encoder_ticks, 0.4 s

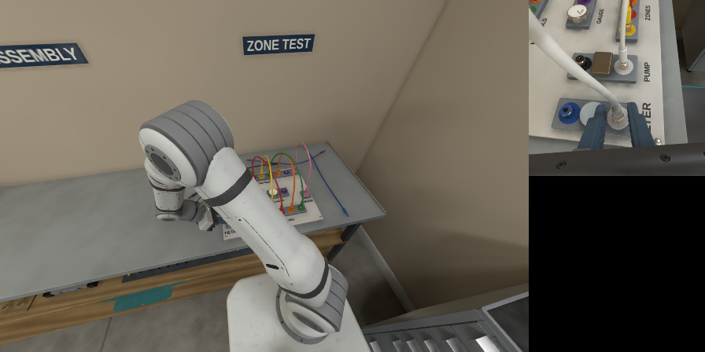R joints -49 33 118 -37 65 156, 391 191 60, 12 -69 -71, -99 -16 0, 24. Torso joints 462. Base. Head -13 46. Camera 2 132 675, 68 -16 -72, -22 -97 0
1496,2426,3394,1629,2792,3823,24,462,0,0,2048,1901,2571

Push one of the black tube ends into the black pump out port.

1477,2387,3325,1702,2825,3733,21,462,0,0,2048,1902,2571
